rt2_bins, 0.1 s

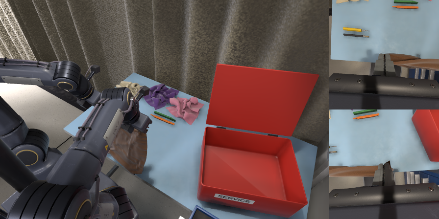R 323 -120 276, 38 0 -93, 2 -100 0, 2. L 321 79 276, 37 0 -93, 1 -100 0, 2. Base. Camera -34 -451 868, 58 38 -72, 55 -84 0

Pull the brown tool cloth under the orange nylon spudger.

0 128 128 128 128 128 128 255 128 128 128 128 128 128 247 133 128 128
